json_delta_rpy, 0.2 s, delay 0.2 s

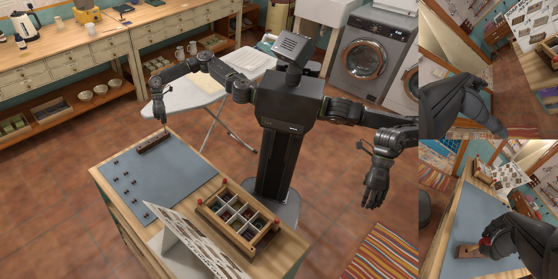R 168 -606 965, 0 0 -100, 83 56 0, 14, tips 13 26 104, 20 52 105, 6 54 105, -8 34 50, -18 33 45. L 417 342 1118, 0 0 -100, -100 0 0, 81, tips 13 10 103, 18 -89 104, 3 -90 105, -11 -90 102, -24 -88 86. Base. Camera 1139 77 1936, -66 -29 -70, -38 93 -2

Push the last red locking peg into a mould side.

{"right": {"position": {"x": 0.3, "y": -0.7, "z": 0.2}, "grip": 0.00}}
